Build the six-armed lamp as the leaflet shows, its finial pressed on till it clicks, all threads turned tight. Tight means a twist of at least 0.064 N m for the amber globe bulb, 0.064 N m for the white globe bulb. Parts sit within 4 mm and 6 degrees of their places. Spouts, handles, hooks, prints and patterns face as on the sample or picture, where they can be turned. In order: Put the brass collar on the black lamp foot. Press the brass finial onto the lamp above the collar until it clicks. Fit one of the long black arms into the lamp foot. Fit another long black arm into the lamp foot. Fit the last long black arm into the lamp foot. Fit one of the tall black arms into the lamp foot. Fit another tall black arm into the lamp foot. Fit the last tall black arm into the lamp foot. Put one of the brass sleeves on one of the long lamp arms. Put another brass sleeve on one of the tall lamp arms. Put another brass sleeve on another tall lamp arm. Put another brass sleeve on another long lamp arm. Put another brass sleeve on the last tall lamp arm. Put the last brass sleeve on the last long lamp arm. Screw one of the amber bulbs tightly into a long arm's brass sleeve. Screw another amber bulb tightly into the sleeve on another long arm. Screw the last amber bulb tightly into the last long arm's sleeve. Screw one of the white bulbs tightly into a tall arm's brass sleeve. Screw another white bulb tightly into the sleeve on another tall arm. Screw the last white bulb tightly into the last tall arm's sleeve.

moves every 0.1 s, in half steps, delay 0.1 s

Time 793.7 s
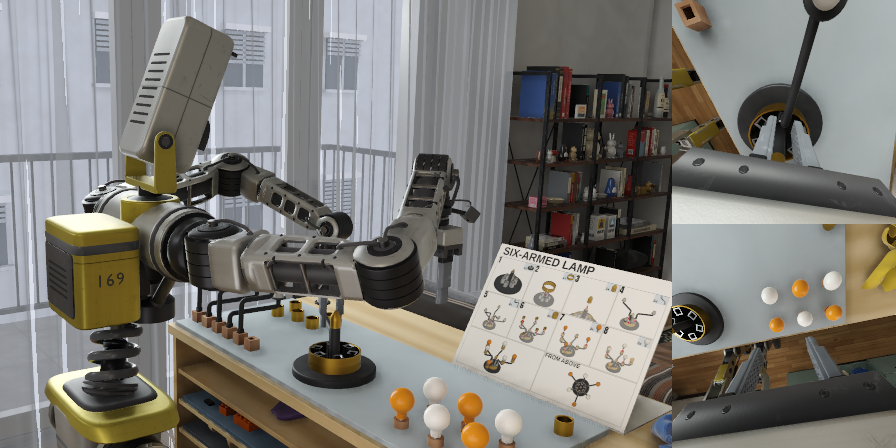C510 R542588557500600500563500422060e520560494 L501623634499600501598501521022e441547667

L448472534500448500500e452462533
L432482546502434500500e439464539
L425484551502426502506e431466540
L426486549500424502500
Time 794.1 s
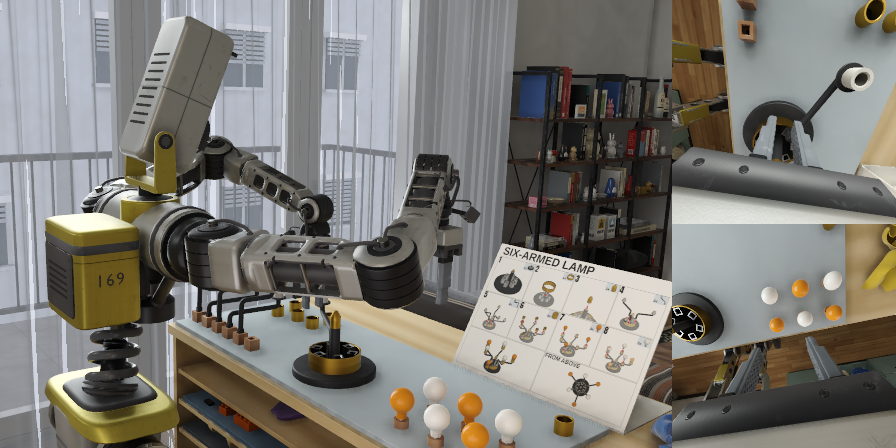C510 R542588557500600500563500422060e520560494 L489618642499600501582500557022e432541673

L426486549500424502500
L425486551502424502500
L425486551502424502500
L425486551500424502500
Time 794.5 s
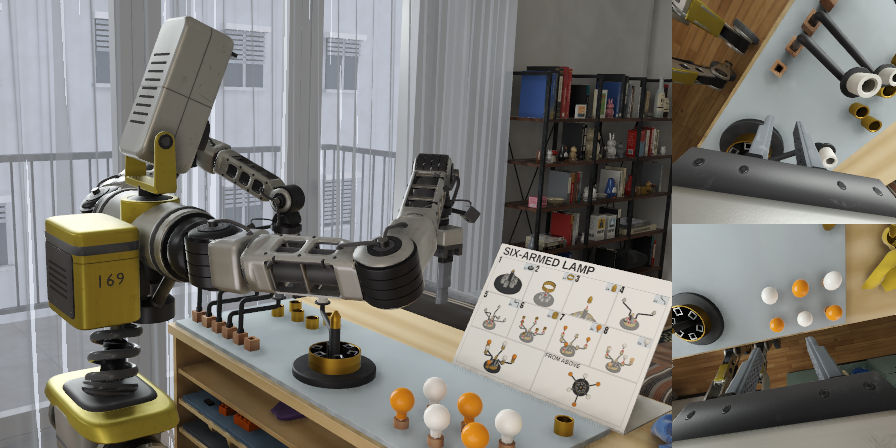C510 R542588557500600500563500422060e520560494 L473615653497600500537501593028e415535681

L423486551500424502500e407502526
L424486549502424502500e405518526
L426488549502426502500e403534523
L430504548500428502500e410546518
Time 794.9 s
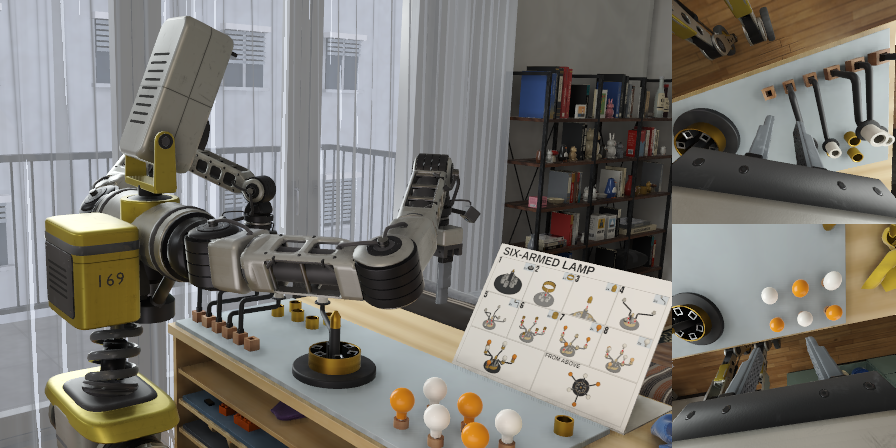C510 R542588557500600500563500422060e520560494 L456612664497600499480501598028e395536687

L436526545500434502500e419550514
L452556533500452502500e450554510
L471576520500470502500e474554510
L487570508502486502500
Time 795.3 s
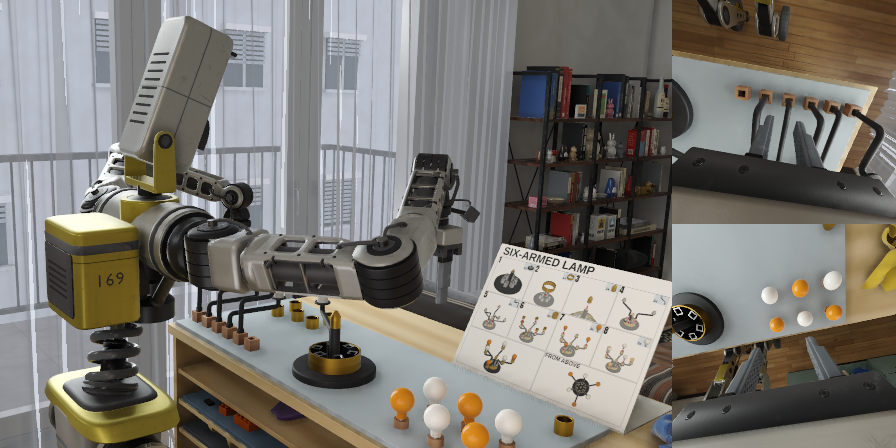C510 R542588557500600500563500422060e520560494 L443620673497600497441501580028e377547691

L497548504502496500500
L500524500
hold
hold
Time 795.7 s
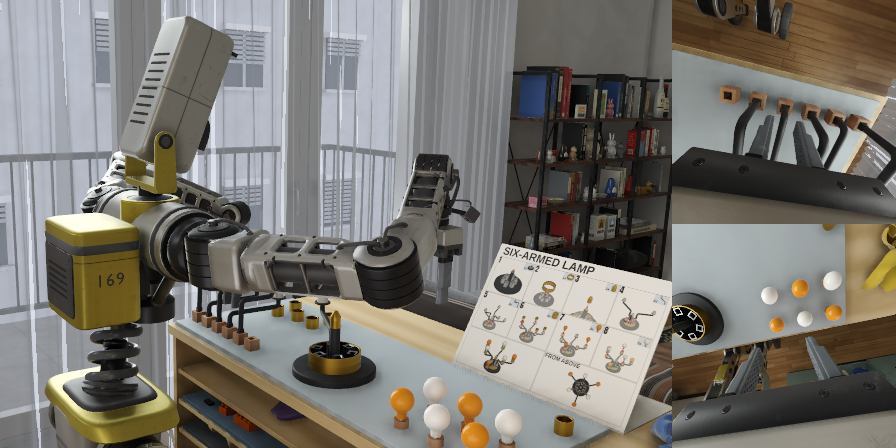C510 R542588557500600500563500422060e520560494 L442629673497600497437500578028e377553692

hold
L502510500
L500524502
L500536502e503524505
L500540500e505528505
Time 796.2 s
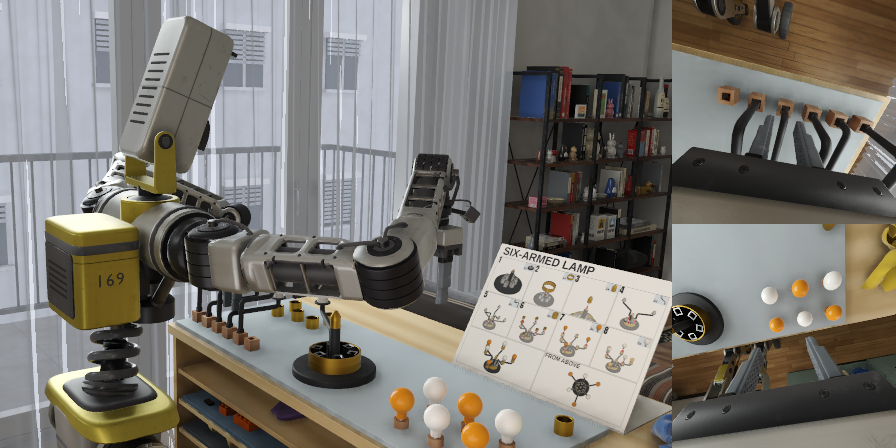C510 R542588557500600500563500422060e520560494 L442632673497600497437500578028e378553692

L500534500e506516503
L502522500
L502510500
hold
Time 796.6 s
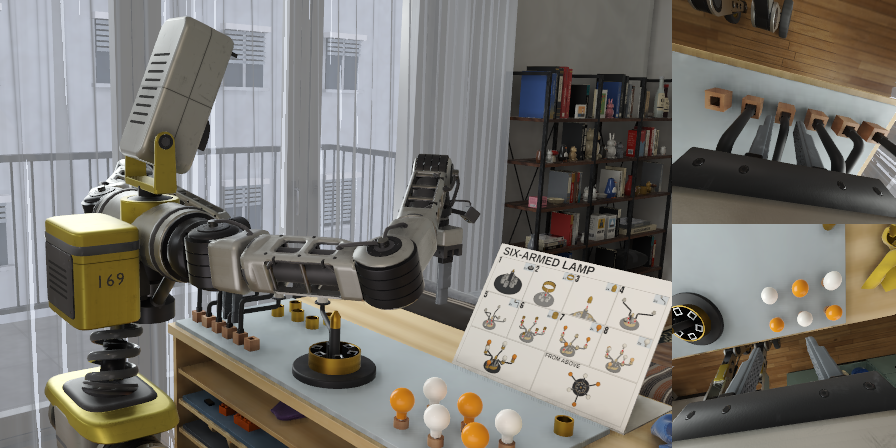C510 R542588557500600500563500422060e520560494 L443639673497600497438500578028e380558693

hold
L498500500500502500472
hold
hold
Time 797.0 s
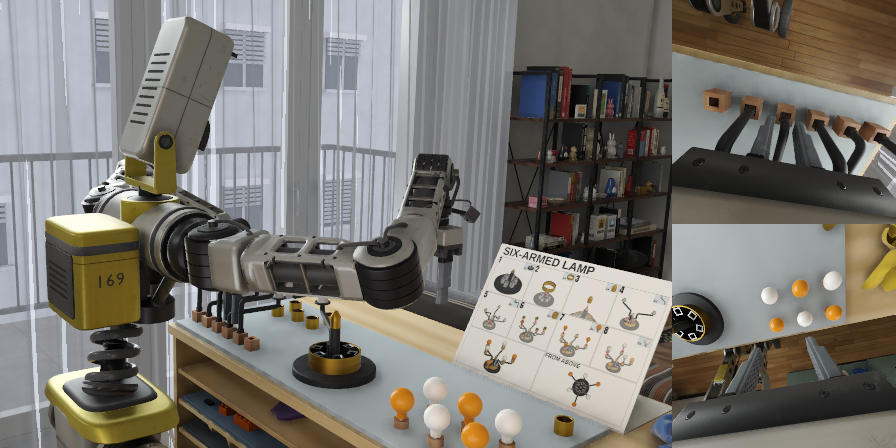C510 R542588557500600500563500422060e520560494 L442639673497600498438500579012e379558693

hold
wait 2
L500486500
L500470500
L500454500
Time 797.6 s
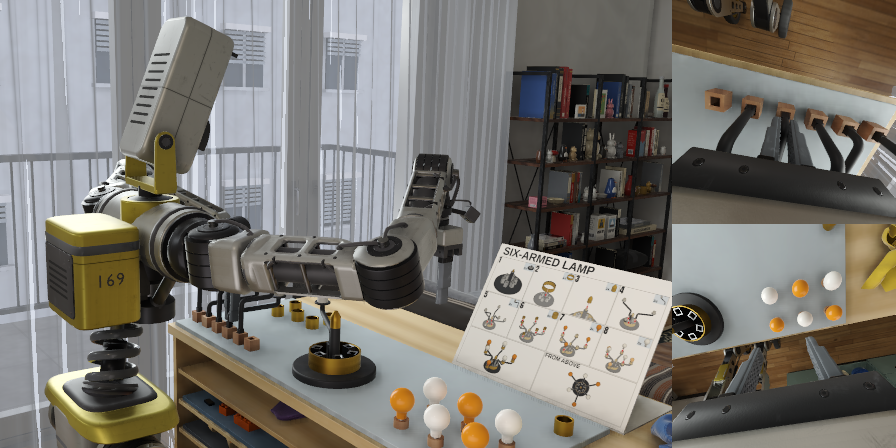C510 R542588557500600500563500422060e520560494 L442637673497600497438500579011e379557693

L502444500
L502424498
L507406495500502500500
L521404485500508500500e513458494
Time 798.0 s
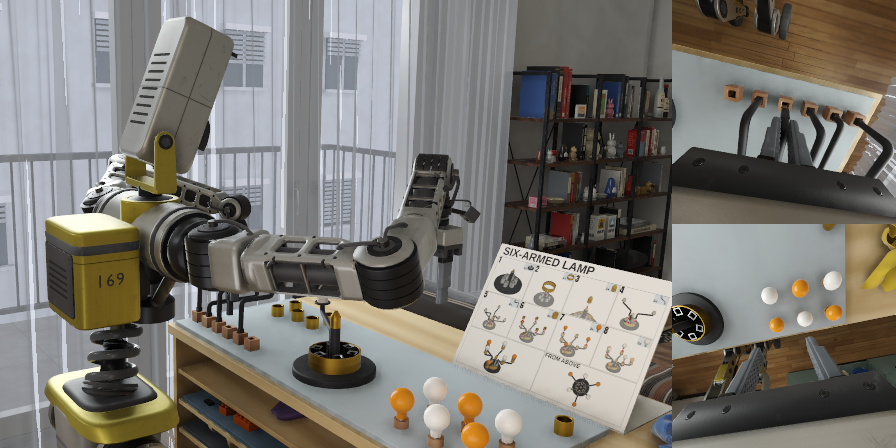C510 R542588557500600500563500422060e520560494 L443623673497600497438500579011e376554692

L539412472500516500500
L559434457500524500500
L573456445500530498500
L580474438500532498500
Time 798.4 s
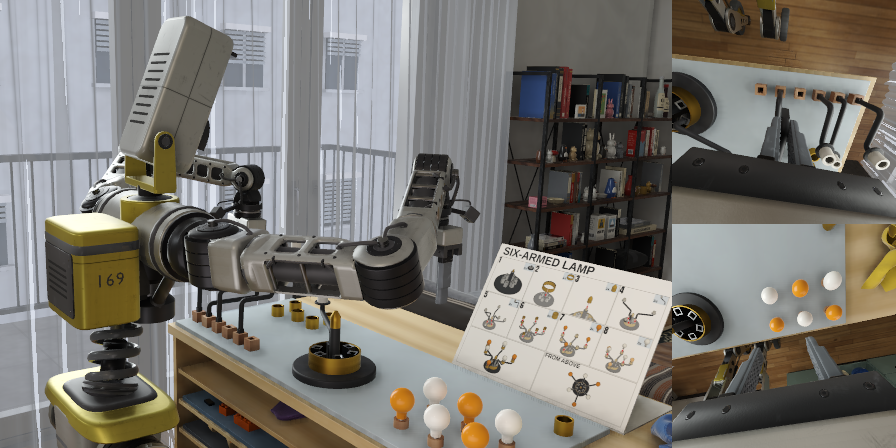C510 R542588557500600500563500422060e520560494 L455605664497600498453500588011e389543690

L585484436500532498500
L585488434500534498500e602478471
L585488434500534498500e597482464
L585488436501534496500e593490460
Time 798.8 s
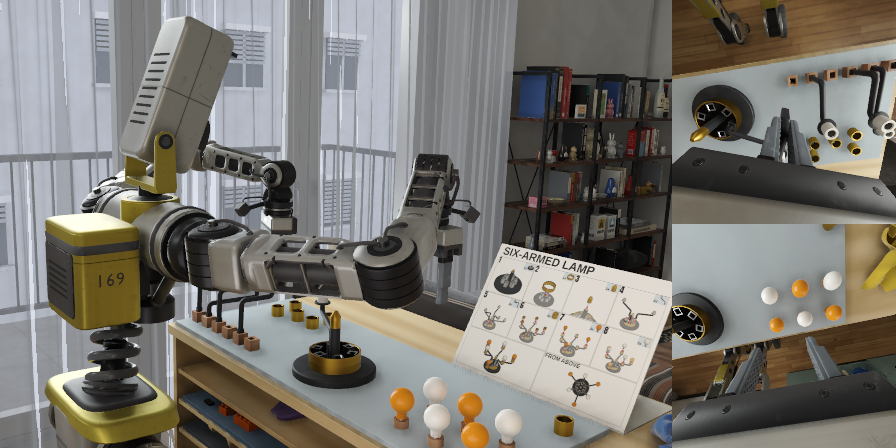C510 R542588557500600500563500422060e520560494 L474601649497600499477500597011e412538684

L585488436499534496500e590496455
L585486436498534498500e587500449
L585488436500534498500e582502442
L585488436501534496500
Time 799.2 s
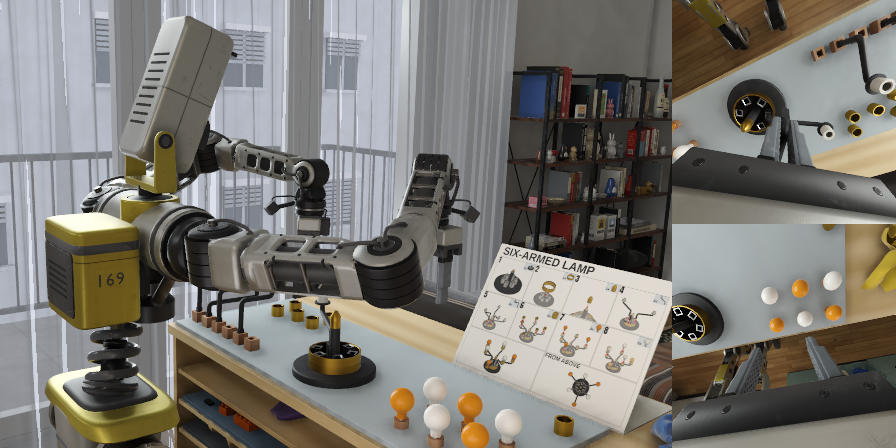C510 R542588557500600500563500422060e520560494 L493599635498600499504501600011e432538672

L585490436501534496500
L582506438500534498500
L575526445500530498500
L557556460499522496500
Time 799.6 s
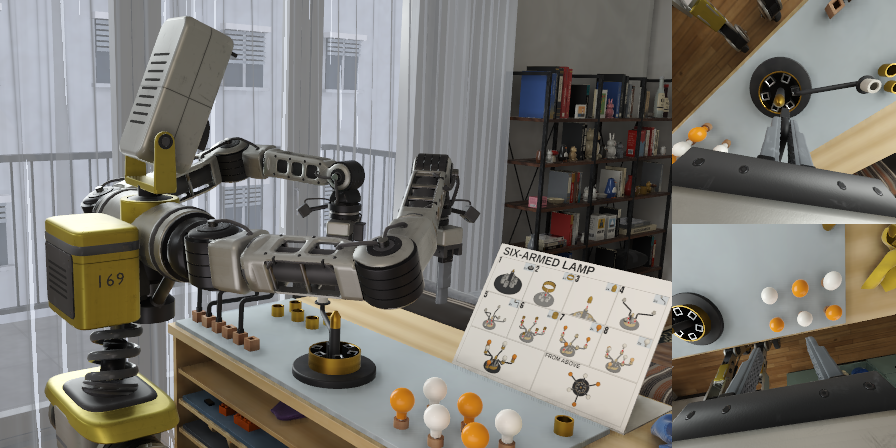C510 R542588557500600500563500422060e520560494 L508599622498600500526501597011e445541660

L536578477499514496500
L515570492500506498500
L504548499
L500524502
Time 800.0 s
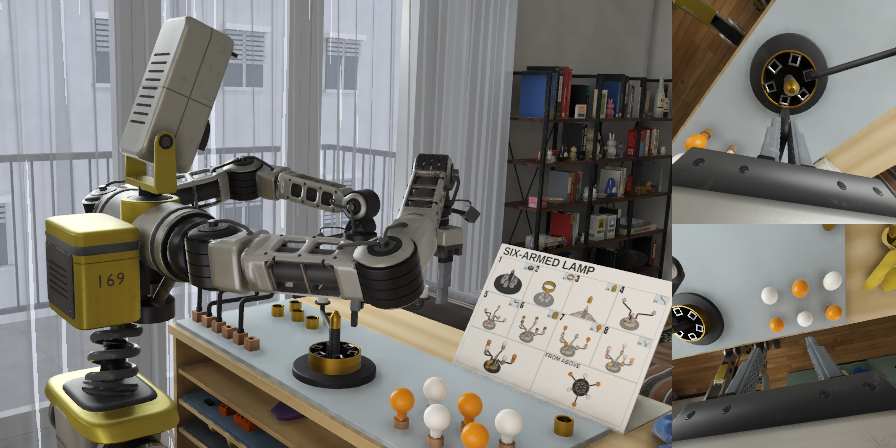C510 R542588557500600500563500422060e520560494 L515614618499600500535501594011e452551652

L500508502
hold
hold
L500514500
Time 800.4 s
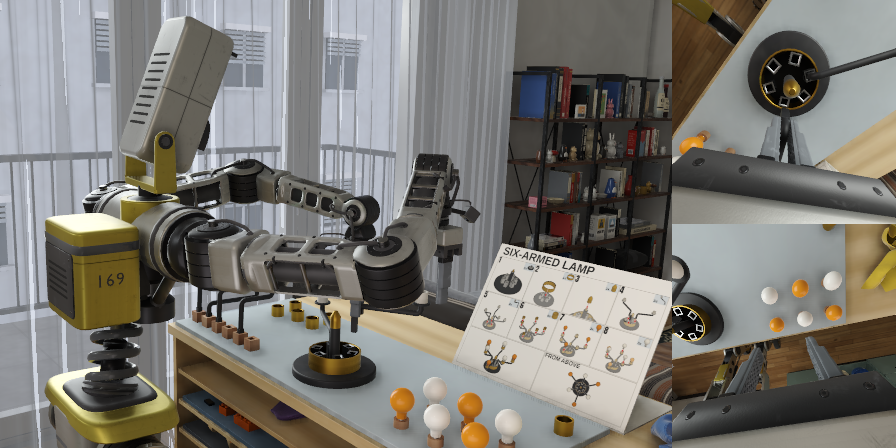C510 R542588557500600500563500422060e520560494 L515615618499600500535500594011e452551652

L498530500500502500500
L498542500
L498544500
L498536500
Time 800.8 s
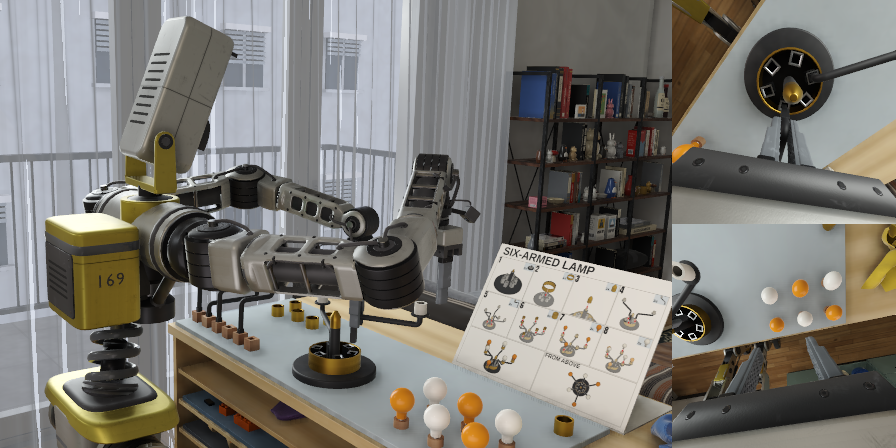C510 R542588557500600500563500422060e520560494 L515624618499600500536500593011e453556652

L498524500
L500524500
L500528500
L500532500
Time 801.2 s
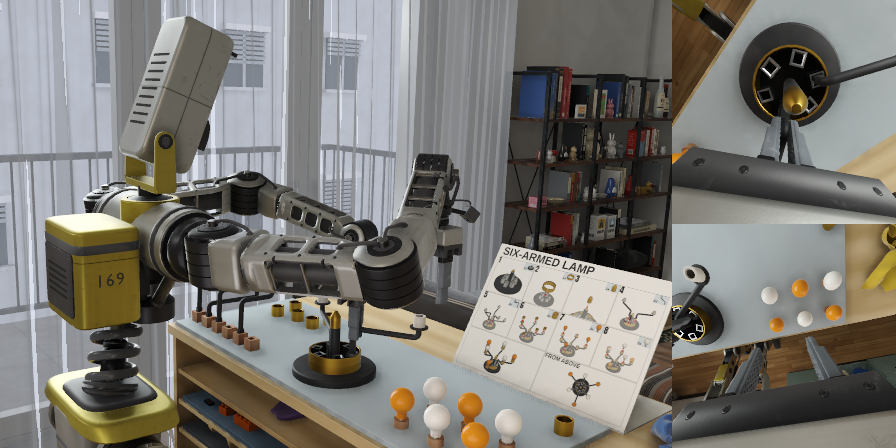C510 R542588557500600500563500422060e520560494 L515629618499600500536501593011e453558652

L500540500
L500542500
L500534500
L500522500
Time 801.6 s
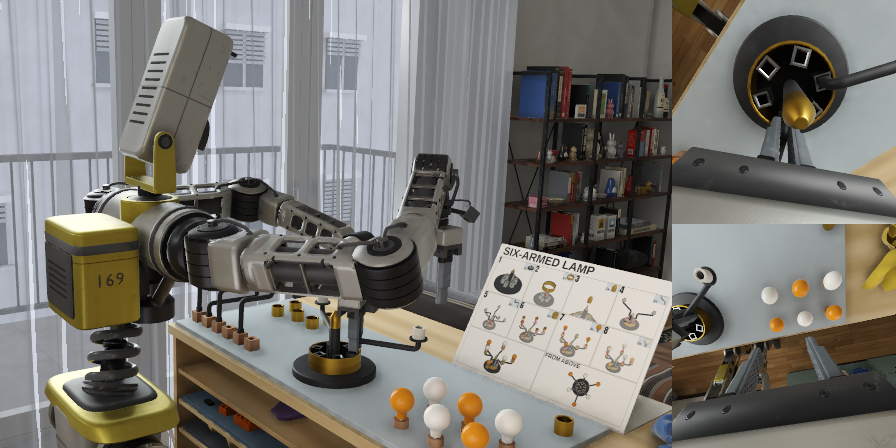C510 R542588557500600500563500422060e520560494 L515634618499600500535500593011e454561652

L500522500
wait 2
L500510500
L500502500
L500500500
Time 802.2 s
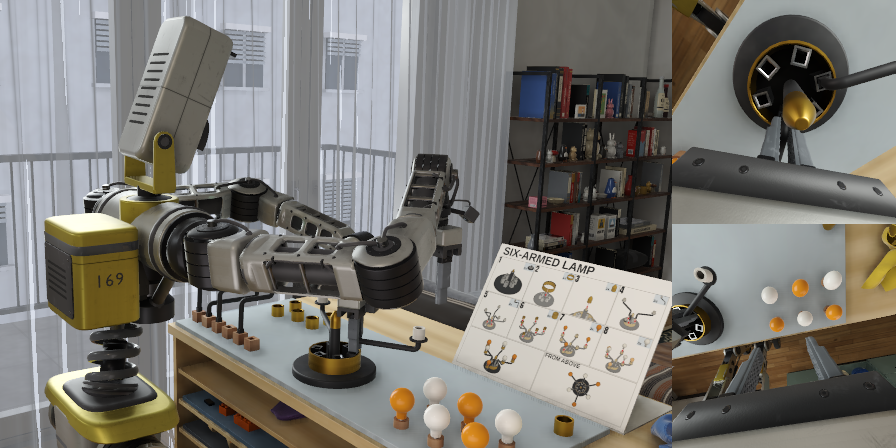C510 R542588557500600500563500422060e520560494 L515634618499600500535500593011e454562652

L500500500500500500511
hold
hold
hold
hold
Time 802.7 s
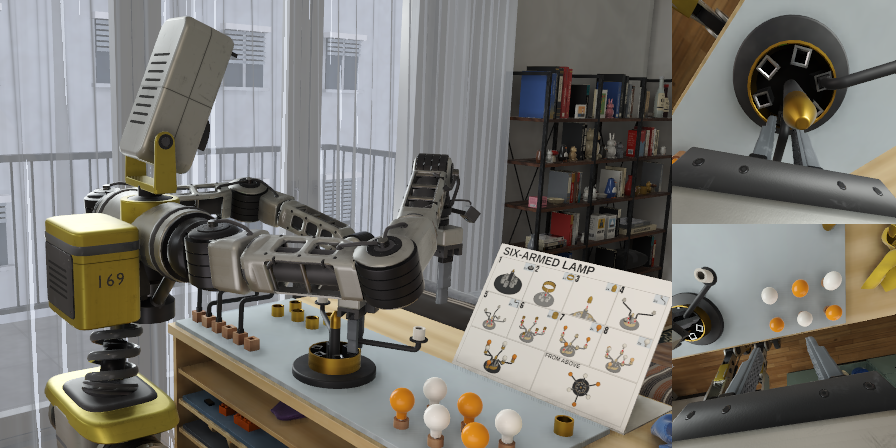C510 R542588557500600500563500422060e520560494 L515634618499600500536500593022e454562652

hold
L500482500
L500460502
L498432502
L495410503
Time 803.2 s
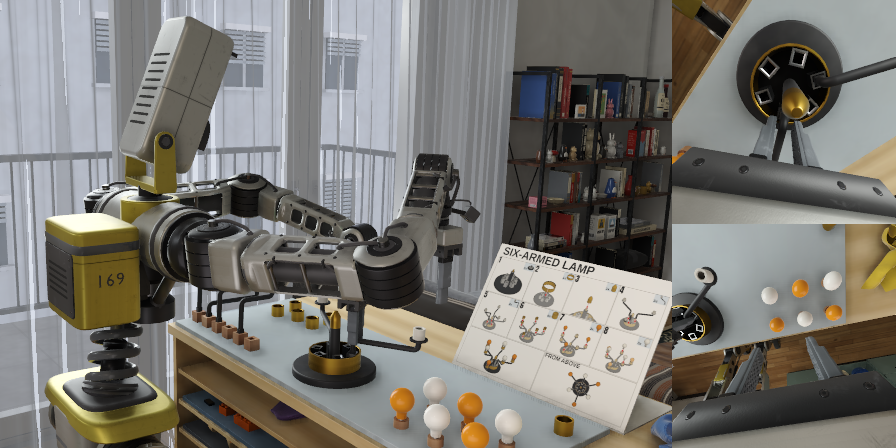C510 R542588557500600500563500422060e520560494 L514628618499600500535500594022e454559652

L481404515500494502500e479440517
L463414531501488504500
L442440550501482504500
L427468564501476504506
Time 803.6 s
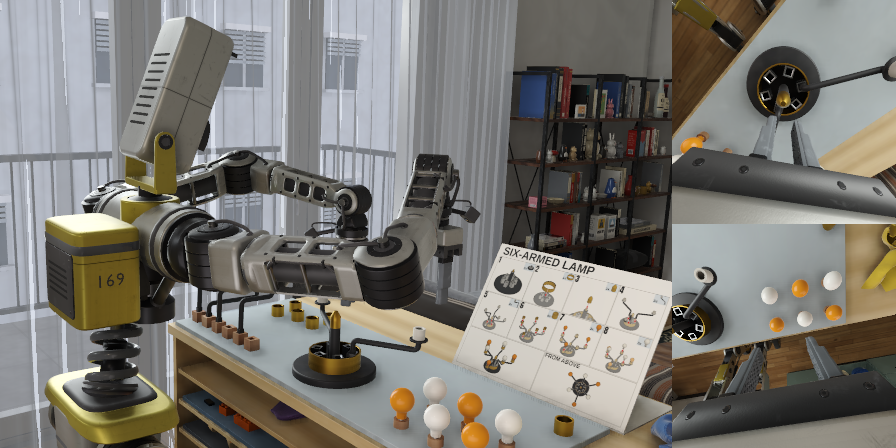C510 R542588557500600500563500422060e520560494 L507608624498600501527500596022e446545660

L421490569501472506500
L418500570501472506500
L416504570501472506500
L416504572501472506500
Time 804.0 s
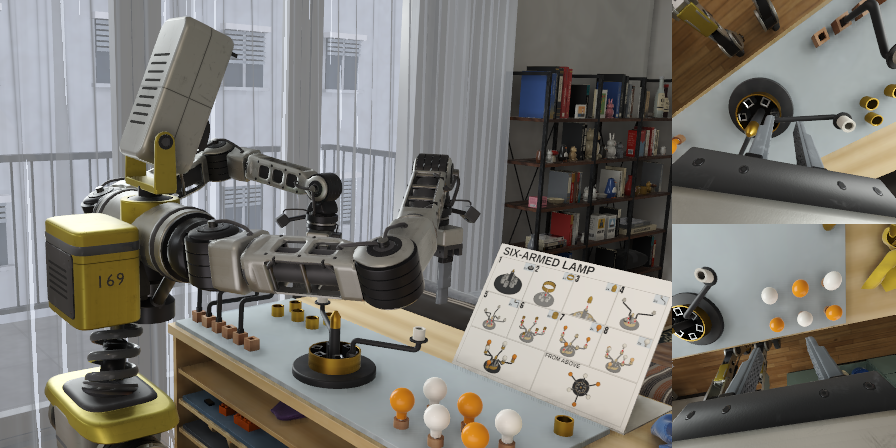C510 R542588557500600500563500422060e520560494 L489606640494600501507500600028e430542675

L416506570499472508500
L418504570499472508500e416496544
L418504570499472506500
L419504568499472506500
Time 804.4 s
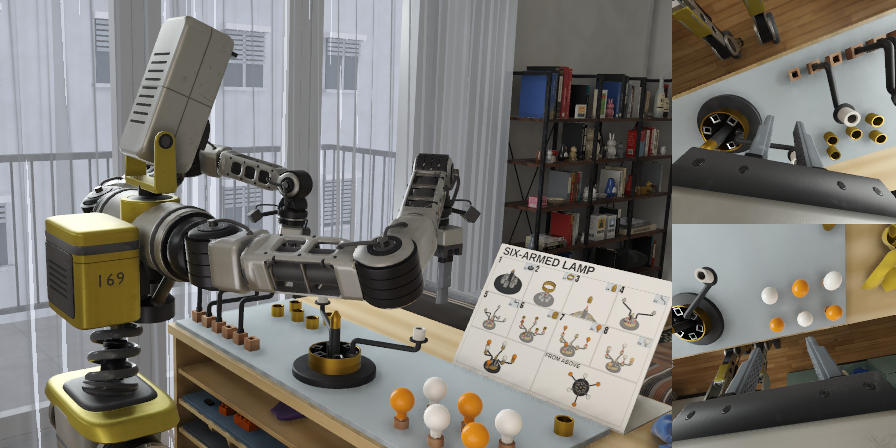C510 R542588557500600500563500422060e520560494 L470607655490599498485501599028e411542686

L418504570499472508500
L418502570499472508500
L419502568499472506500
L419502568499474506500e410516506
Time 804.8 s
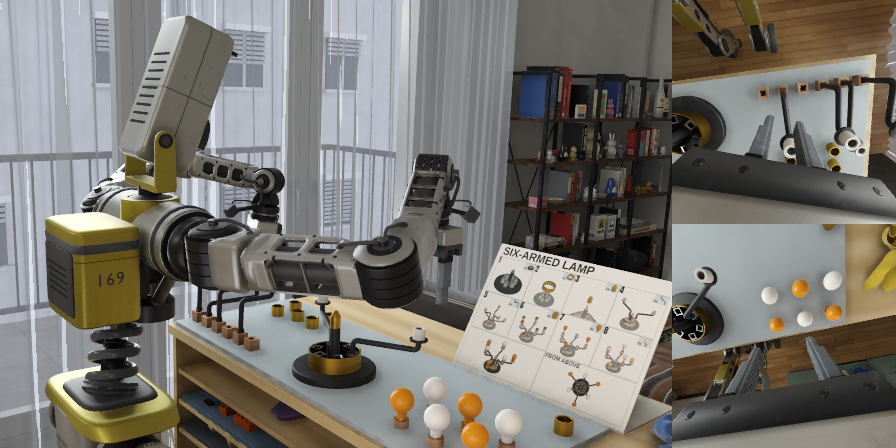C510 R542588557500600500563500422060e520560494 L452608671487599494464501593028e390545691

L419504568499474506500e413518501
L419506566499472506500e415526497
L423522565499474506500e426532495
L432542558497476506500e438534492
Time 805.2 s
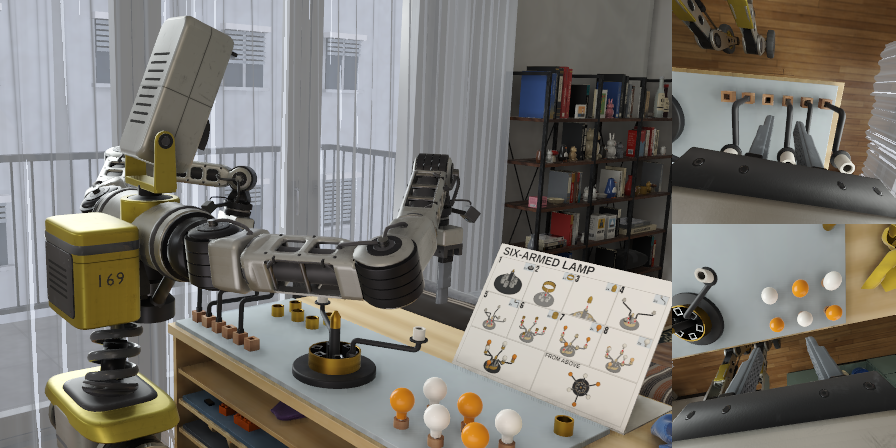C510 R542588557500600500563500422060e520560494 L434610686485598490445500584028e371551690

L449568543497482504500e460530494
L469582528500490502500
L486570512
L495548503
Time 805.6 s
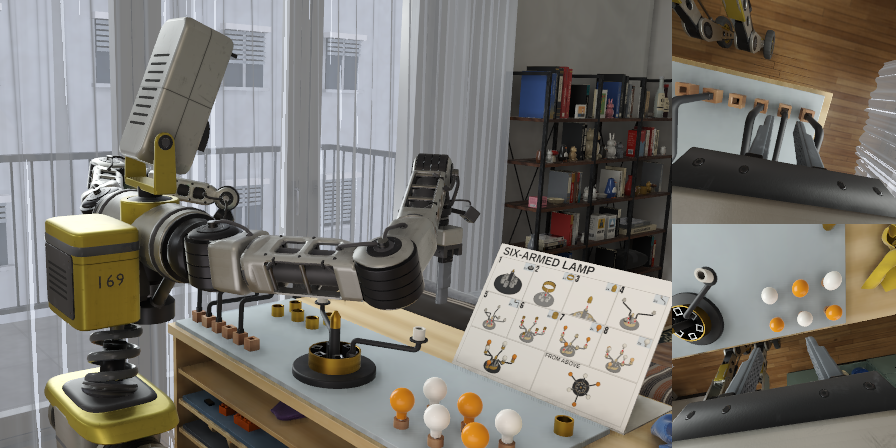C510 R542588557500600500563500422060e520561494 L427624692483598487438500578028e366556690

L500524500
hold
hold
hold
L500510500500498500500
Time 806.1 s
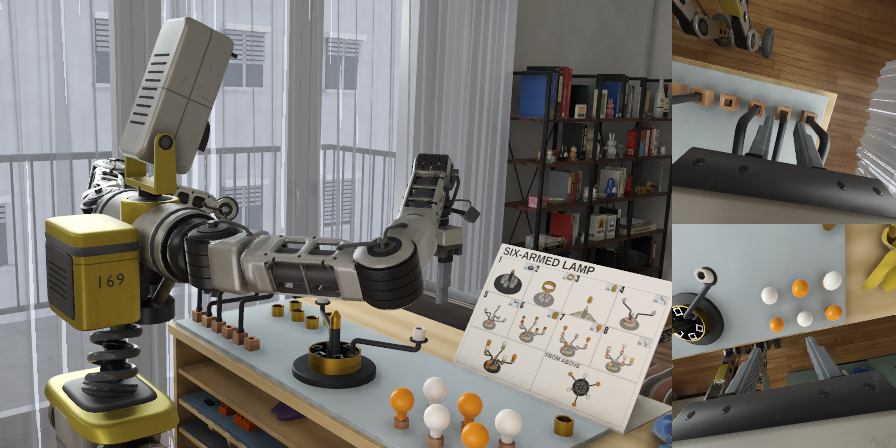C510 R542588557500600500563500422060e520561494 L426629692484598487438500579028e366558690

L500524502
L500536502
L500540500
L500534500
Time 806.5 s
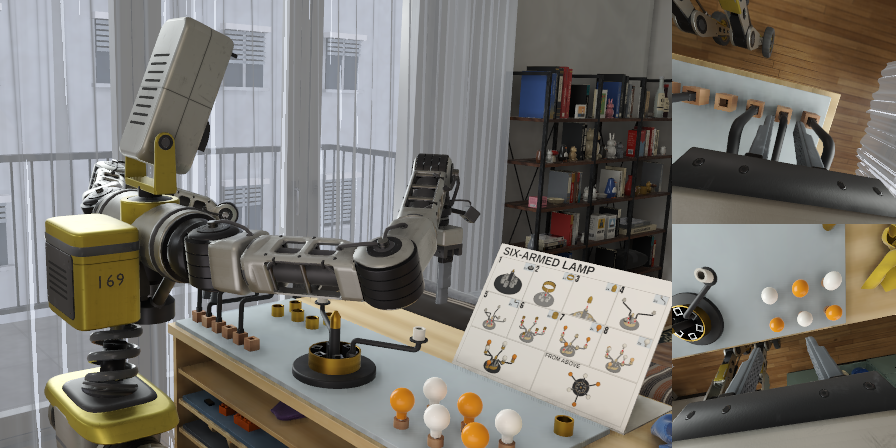C510 R542588557500600500563500422060e520561494 L426635693484598487437500578028e368559690

L502522500e502514502
L502510500
hold
L500500500
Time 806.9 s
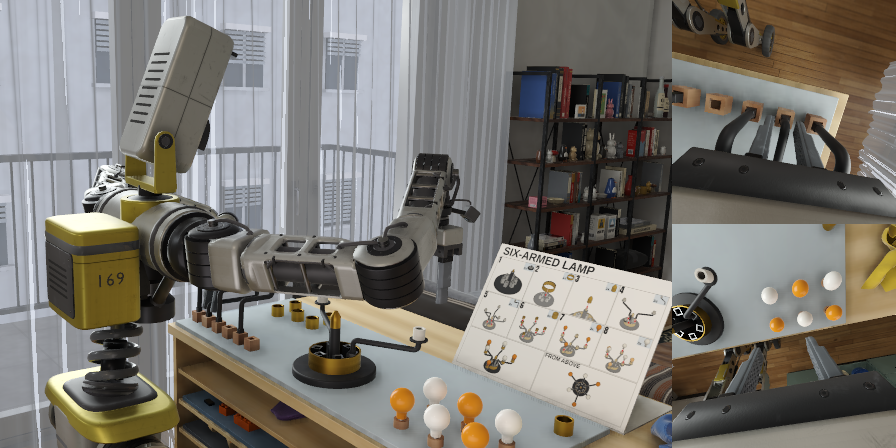C510 R542588557500600500563500422060e520560494 L427639693484598487437500578028e368561691

L500500500500500500472
hold
hold
hold
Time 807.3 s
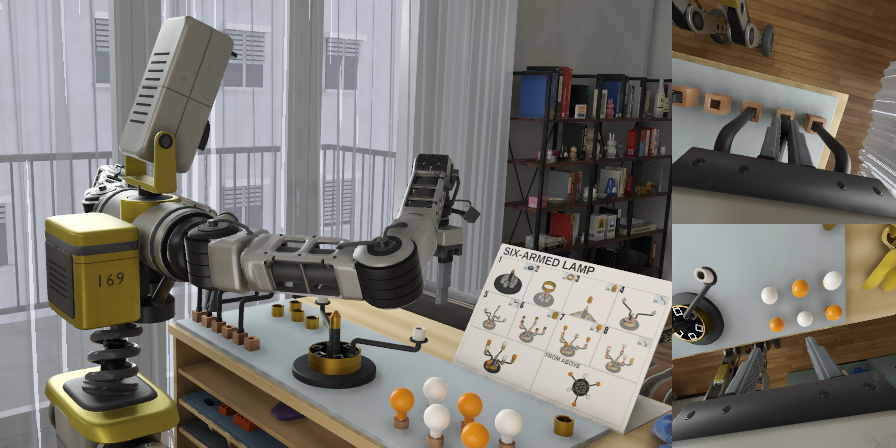C510 R542588557500600500563500422060e520560494 L427639693484598487437500578011e368561691

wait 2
L500486500
L500470500
L500454500
L500444500
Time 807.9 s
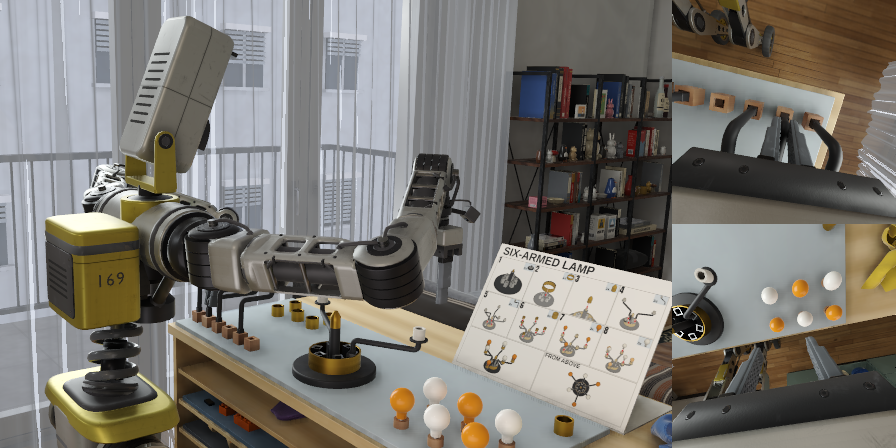C510 R542588557500600500563500422060e520560494 L427633693484598487437500578011e367560690

L500424498500502500500
L503408494500506500500
L515406484500520500500
L527416470500536500500e526468504
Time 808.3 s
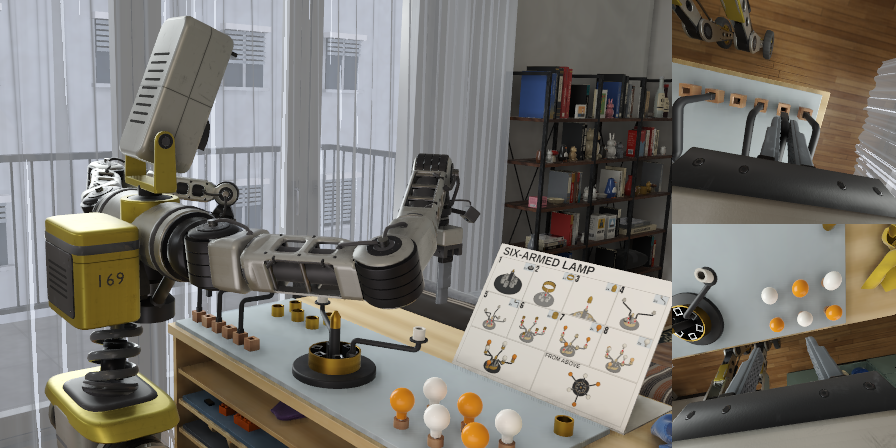C510 R542588557500600500563500422060e520560494 L427617692484598488440500580011e365558690

L542444454500554500500e545464507
L552474441500568500500e564466508
L554492438500576500500
L556500438500576498500
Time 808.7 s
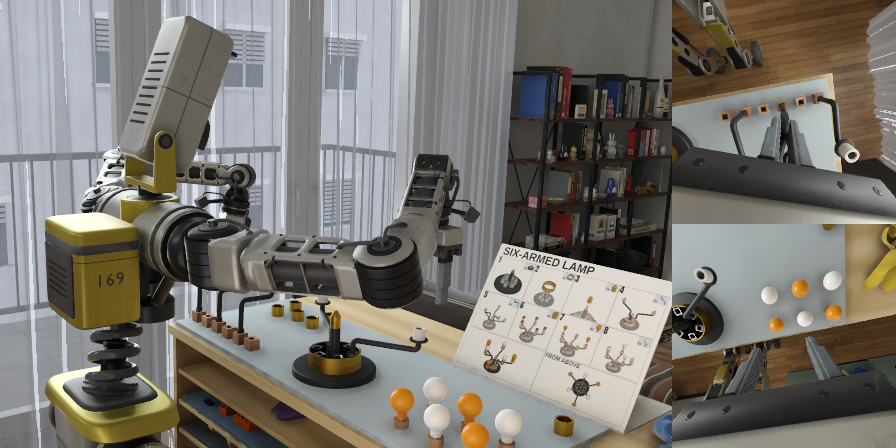C510 R542588557500600500563500422060e520560494 L438606679479598498489500599011e378549691

L556504438498574498500
L558504438498574498500
L558504436498576498500e578482490
L558504436498576498500e577482486
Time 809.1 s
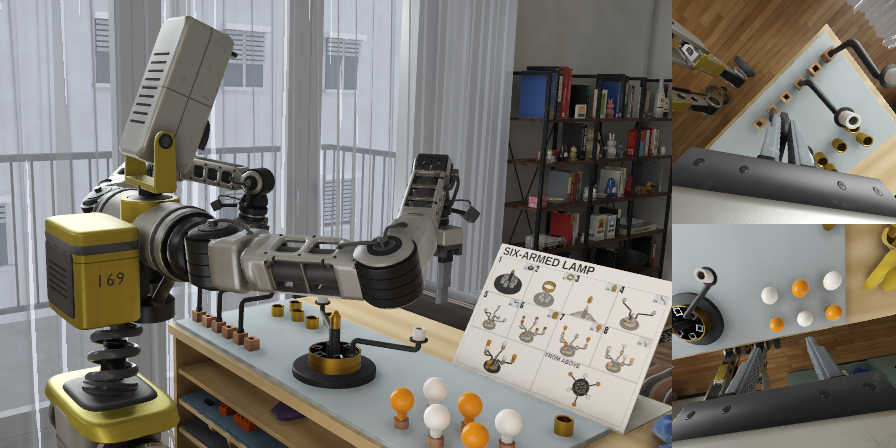C510 R542588557500600500563500422060e520560494 L451607665482598509546500589011e396546690

L558502436498574498500
L558504436498574498500
L560504436498574500500
L560502436498574500500
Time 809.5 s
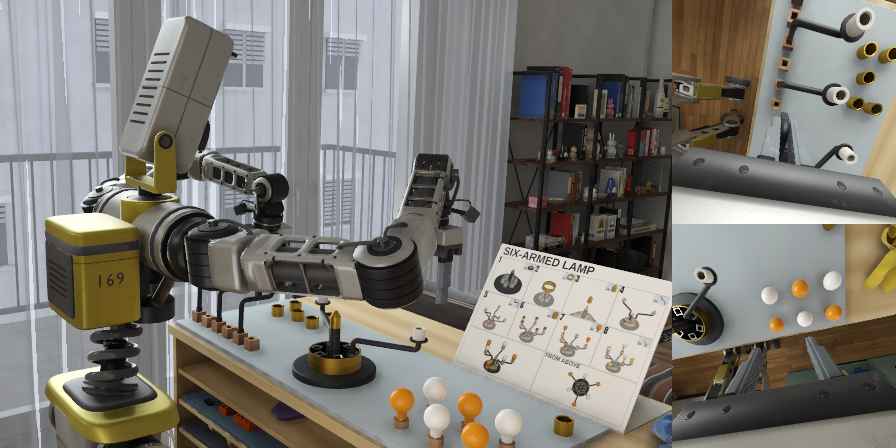C510 R542588557500600500563500422060e520560494 L462608653489598516583500556011e409544687

L559502434498576498500e568496466
L559504434498576498500
L561502435498574500500
L561504433498574500500
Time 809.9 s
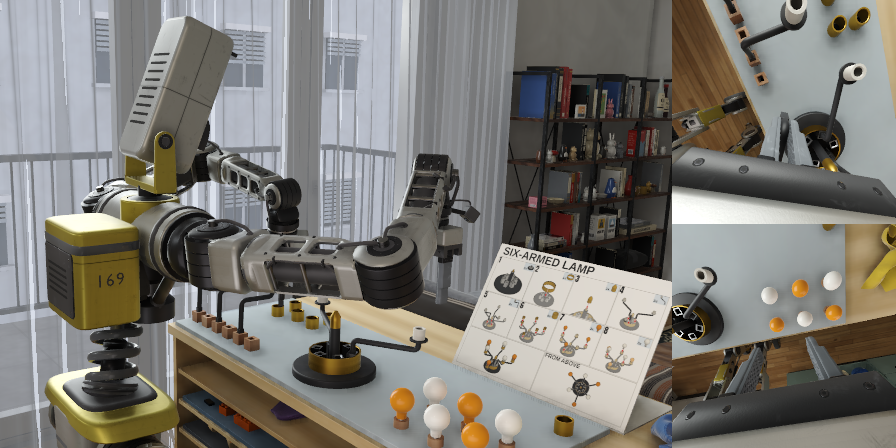C510 R542588557500600500563500422060e520560494 L476609638499598519600500501011e424544680

L559504432498576500500
L559504432498576500500
L557510434498574500500
L552516439498568500500
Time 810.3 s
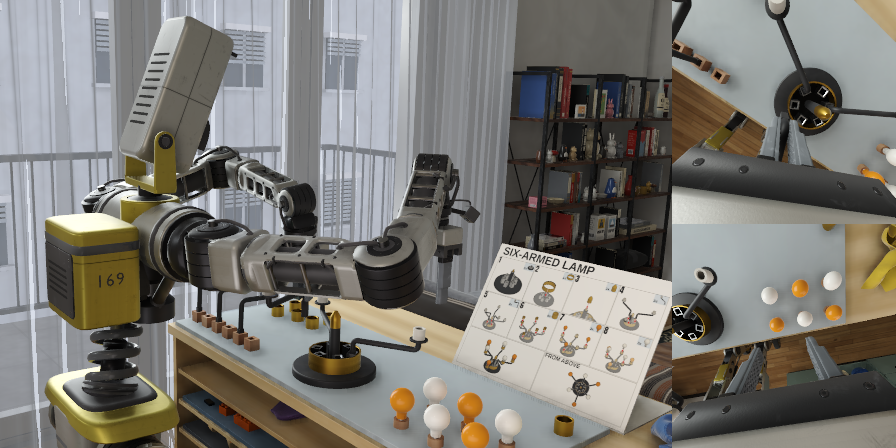C510 R542588557500600500563500422060e520560494 L489610623509598515584501446011e437546671

L535522457498548500500
L519524479500526500500
L507518493500510500500
hold
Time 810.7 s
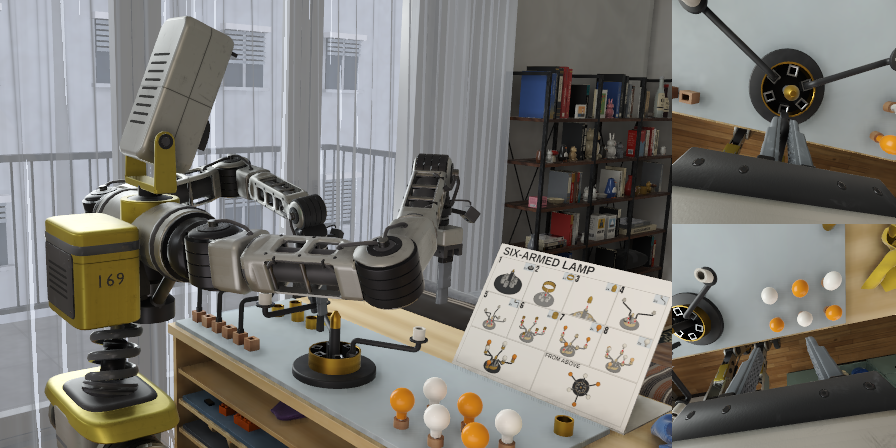C510 R542588557500600500563500422060e520560494 L496615615513598511564501423011e444551665

hold
hold
hold
L500514500
L500530500
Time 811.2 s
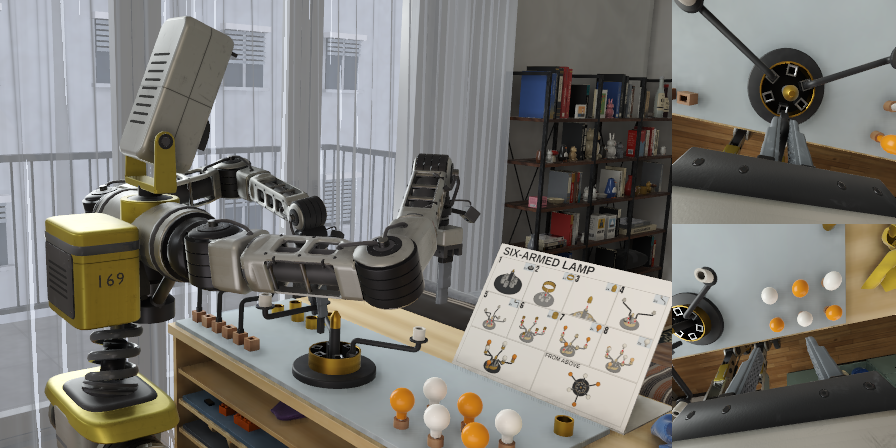C510 R542588557500600500563500422060e520560494 L496616615513598511564500423011e444552665

L498540498e504514499
L498542498e507514495
L500536500
L500526502
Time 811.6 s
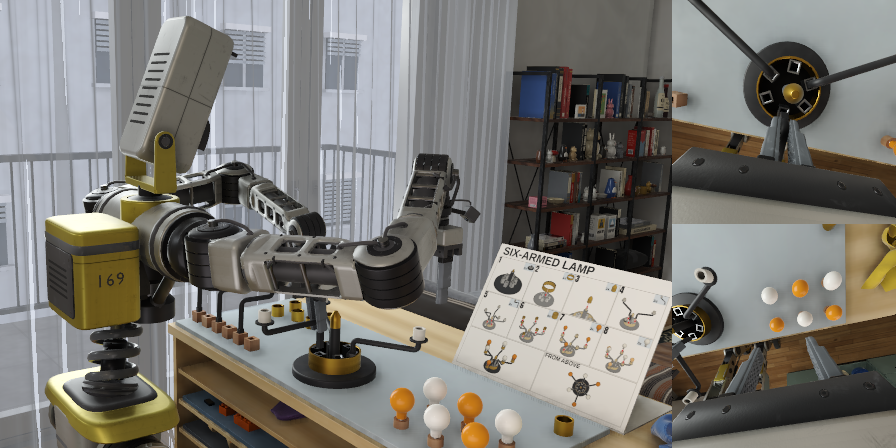C510 R542588557500600500563500422060e520560494 L496624615513598511564501423011e445554664

L500524500
L500528500
L500532500
L500540500
